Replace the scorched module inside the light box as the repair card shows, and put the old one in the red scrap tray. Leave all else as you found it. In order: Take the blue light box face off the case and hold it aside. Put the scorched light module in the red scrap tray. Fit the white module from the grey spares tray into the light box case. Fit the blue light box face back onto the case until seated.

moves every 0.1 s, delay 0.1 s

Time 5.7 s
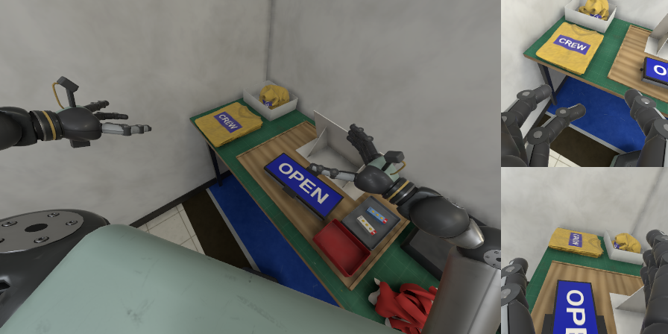C553 R560583329443507582577470556126t500425645i523574647m500574647r477574647e596630217 L417576348547551572585498447082t500555646i523396628m500455647r477498643e380505224

Rt500495496i500512494m500499499r500499499 Lt500493499r500511493
Rt500499499i500513493m500493502r500487504 Lr500511492
Rt500501500i500513493m500492502r500486504 Lr500509492
Rt500505502i500513492m500491502r500486504 Lr500507494
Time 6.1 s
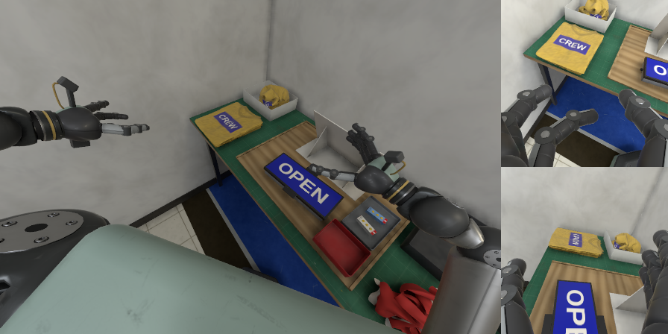C553 R560583329443507582577470556126t500423643i523584642m500570647r477567648e596630217 L417576348547551572585498447074t500547645i523396628m500455647r477513633e380505224

Ri500513492r500486503 Lr500504495
Ri500511492m500494501r500485502 Lr500503495
Rt500503501i500509493m500495501r500485502 Lr500502496
Ri500507495m500495500r500485501 Lr500502496
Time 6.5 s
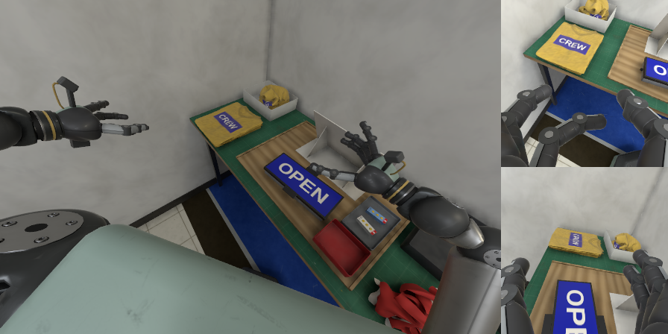C553 R560583329443507582577470556118t500427645i523597634m500562649r477552652e596630217 L417576348547551572585498447073t500546645i523396628m500455647r477519627e380505224

Rt500503501m500496500r500485500 Lr500502496
Rt500503500m500496499r500486499 Lr500501496
Ri500501499m500496500r500486499 Lr500501496
Rt500503500i500503497m500496499r500486498 Lr500501496
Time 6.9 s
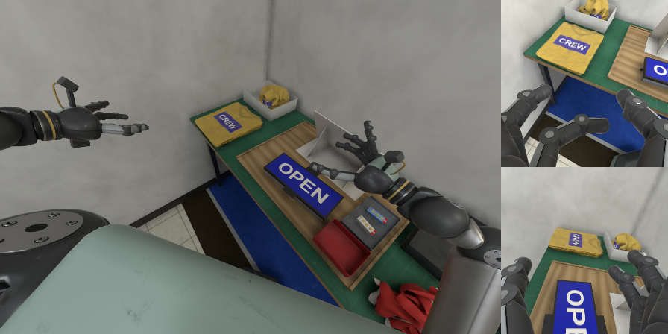C553 R560583329443507582577470556108t500430646i523603629m500556649r477532652e596630217 L417576348547551572585498447073t500546645i523396628m500455647r477521622e380505224

Rt500504500i500503497m500496499r500486497 Lr500501496
Rt500505501i500502498m500496499r500486497 Lr500501496
Rt500506501m500495499r500486496 Lr500501496
R502500497t500506500m500495499r500487495 Lr500501496
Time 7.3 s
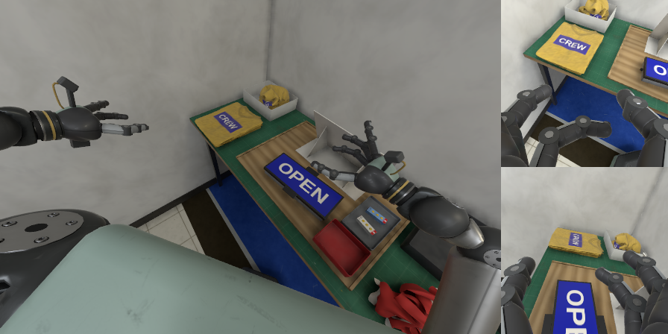C553 R560583329443507582577470556098t500435646i523604628m500550648r477515649e596630217 L417576348547551572585498447073t500546645i523396628m500455647r477522617e380505224

R502500496t500506500m500495499r500487495 Lr500500496
Rt500506500r500487494 Lr500500496
Rt500507500r500488494 Lr500500496
Rt500507500r500488493 Lr500500496
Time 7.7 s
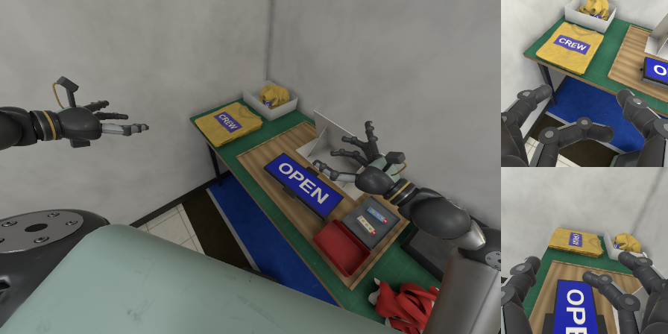C553 R560583329443507582577470556086t500441647i523604628m500545647r477499643e596630216 L417576348547551572585498447073t500546645i523396628m500455647r477523611e380505224

Rt500507500r500489493 Lr500500496
R503500500501499496500t500507499r500490493 L504501499499500499500r500500496
R505500501503498491500t500507499r500493494 L507504499497499497500r500500496
R510501504507497483500t500506499r500495495 L513508500495498493500r500500496
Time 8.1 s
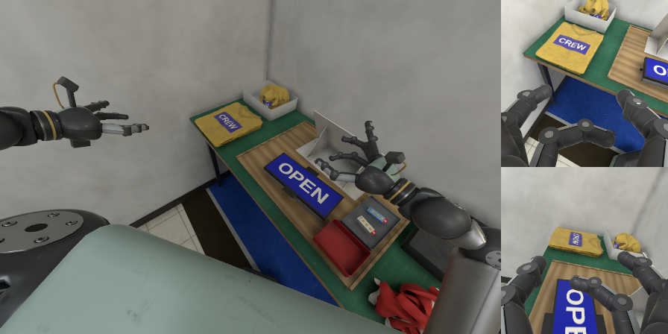C553 R561583329443508581575466556078t500449646i523604628m500545647r477486634e599629218 L418577348547551572585496447073t500546645i523396628m500455647r477523606e379505225

R514500507510495475500r500497496 L519512500492497489500r500500496
R517500508511494469500t500502499r500498496 L525517501489497486500r500500496
R518500509512494466500r500498496e542468517 L529520502487496484500r500499496
R518500509512493465500r500498496e542465515 L532521502485495483500r500499496
